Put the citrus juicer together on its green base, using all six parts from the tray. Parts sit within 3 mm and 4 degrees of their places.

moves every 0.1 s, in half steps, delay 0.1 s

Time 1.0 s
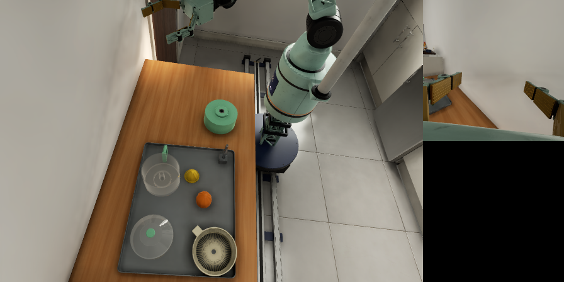C558 R461642461420514441441500581176e542513509

hold
B500499504
B500497514
B500493528
B500489542
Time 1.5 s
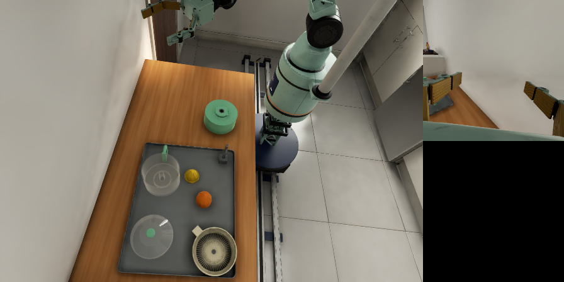C558 R462642457422514439439500579176e542513508

B500486554
B499484563
B498483571
B497482575
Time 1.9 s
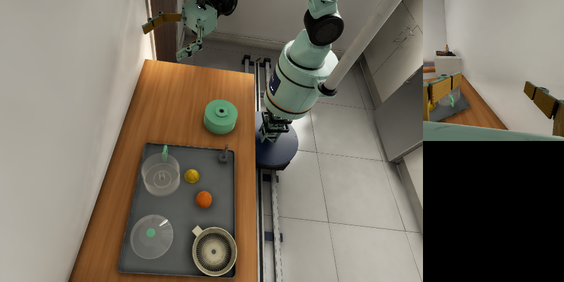C558 R471642433433514427427500568176e541513497

B496481576
B495482575
B495483571
B495485563
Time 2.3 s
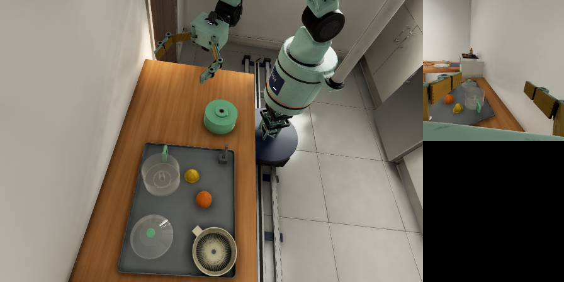C558 R490642404450514414414500550176e545513481

B494488554
B495491542
B497494530
B498497515
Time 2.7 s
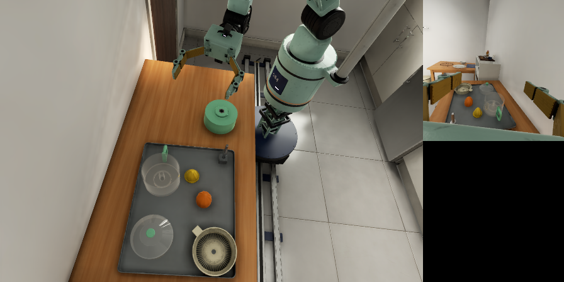C558 R508642387463514408407500537176e551513471

hold
hold
hold
hold
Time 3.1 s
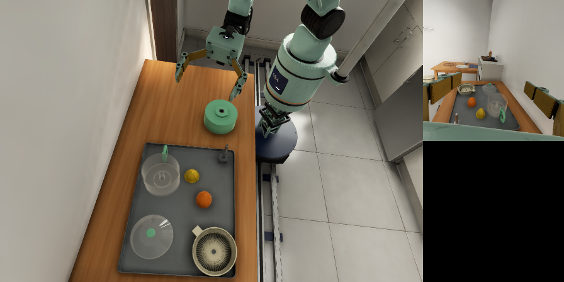C558 R510642385465514407406500535176e551513469

hold
R500502500
R500508500e500508500
R500522500e502520499
R500536500e502536499
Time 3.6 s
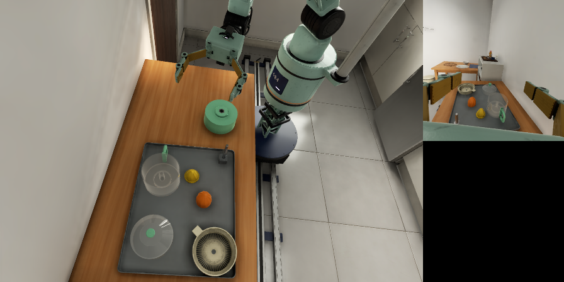C558 R510642385465514407406500535176e551513469

R500546500e497546497
R500556500e487554494
R500550500e492550496
R500546500e497546499
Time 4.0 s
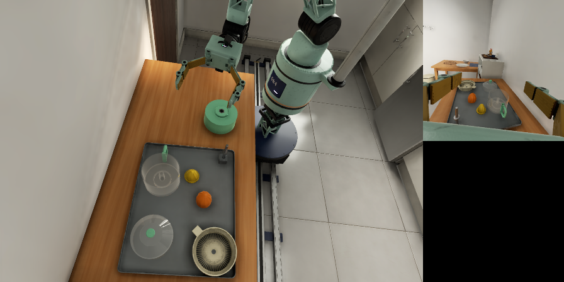C558 R510652385465514407406500535176e550523469

R502540499e503542501
R500544500e502542499
R500540500e503540501
R500540500e503540501
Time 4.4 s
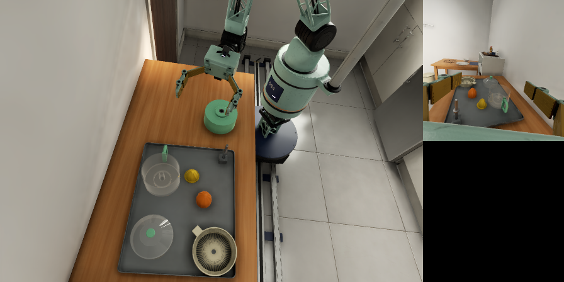C558 R510662385466513407406500535176e549533468

R500540500e503540501
R500542500e502542499
R500536500e507536502
R500526500e517526507
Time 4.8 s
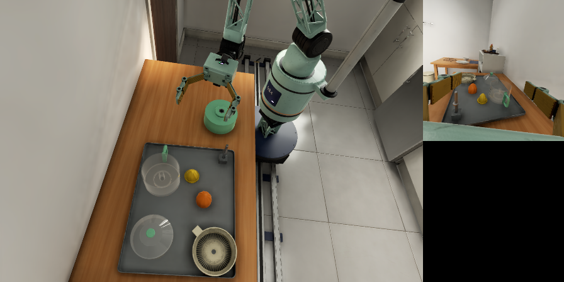C558 R510671385465513407406500535176e549542468

hold
hold
hold
hold
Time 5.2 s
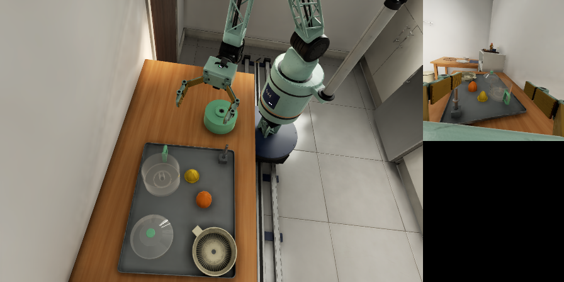C558 R510673385465513407406500535176e552545470

hold
R492504490503500503500
R483506480507498508500
R477510474518496523500
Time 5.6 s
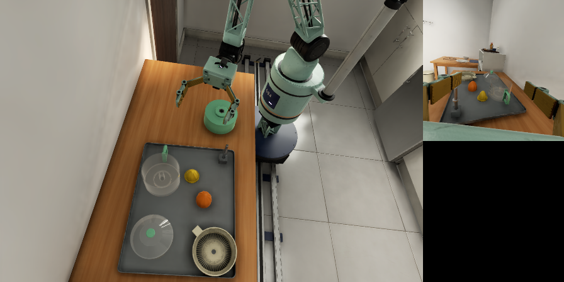C558 R509674385465514407406499535176e552545469

R475510475529494537500
R476508472536490545500
R476508472541488548500
R479508473544486549500
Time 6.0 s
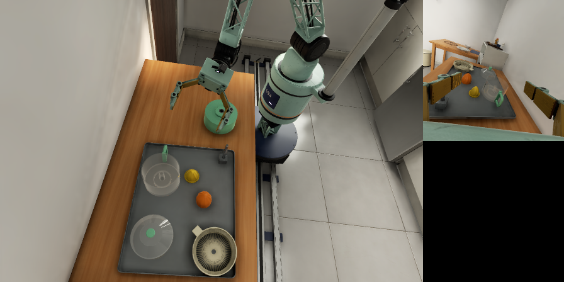C558 R504676379466522408408471527176e556542468

R480508477544484549500
R480508479544482549500
R482508478543480547500
R482506478540478546500
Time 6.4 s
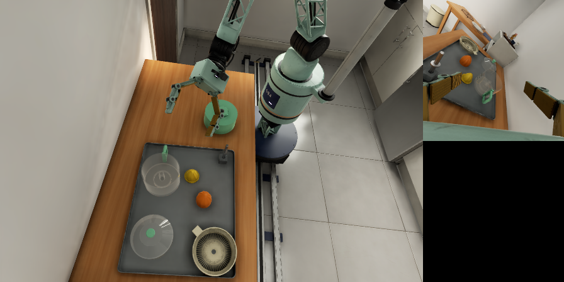C558 R499678373468536413424435501176e565537468

R481506481540474546500
R483506480542472543500
R484506482542472543500
R483508480539470542500
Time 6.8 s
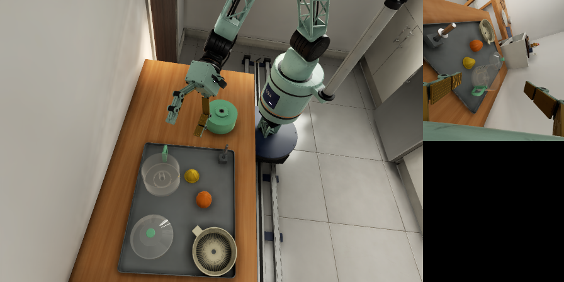C558 R495679369470550419454418467176e571534467

R483508480538468540500
R483508480538466540500
R485506480536462539500
R483508480535460537500
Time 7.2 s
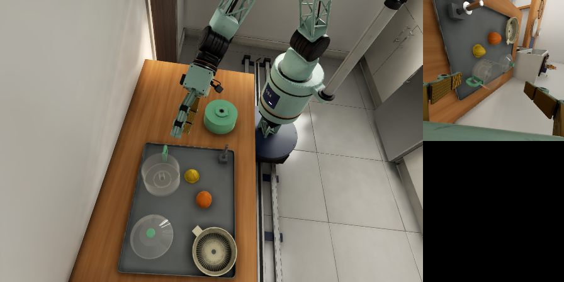C558 R492681365472563428492423436176e575533465

R483508480535460535500
R485508480532462532500
R485508482528466527500
R487508485527468523500
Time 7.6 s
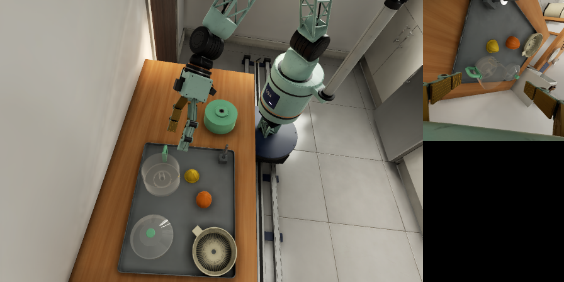C558 R488683360475573437532444423176e575534461

R487506485526466521500
R486506484524466522500
R486508484524464522500
R485512482523462520500
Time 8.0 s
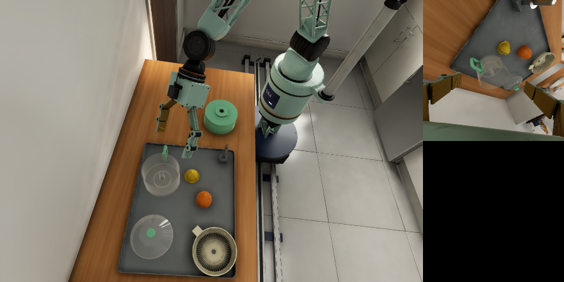C558 R485684357477581445559467426176e573536457

R482514478525460519500
R479514475526456521500
R479516475525458519500
R482520478519468513500
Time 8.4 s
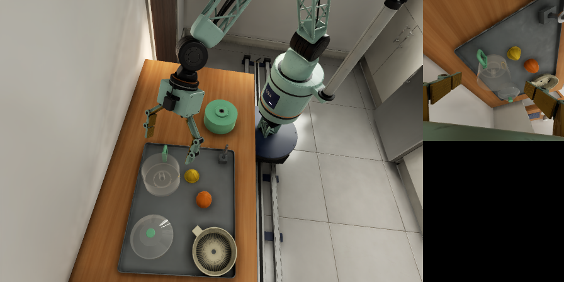C558 R482687352481587454583489445176e570541450

R489518480511482507500
R494514487504492505500
R496508495
hold
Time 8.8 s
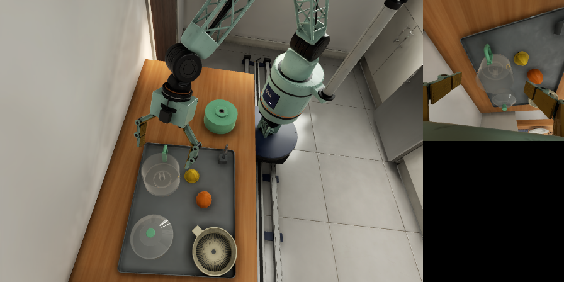C558 R479690348483590460591500459176e566545445

R500502500
hold
hold
hold
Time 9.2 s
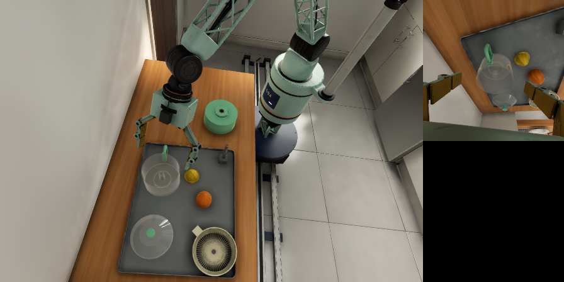C558 R479691348482590460591500459176e566546444

R498508494
R498520488
R497536478
R495544472
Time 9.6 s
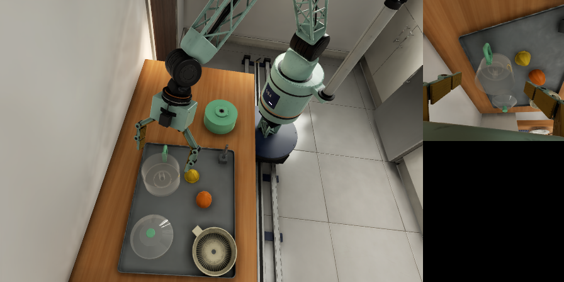C558 R478694346482590460591500459176e565547443

R494550470
R493548473500500500500
R495536478
R495528485
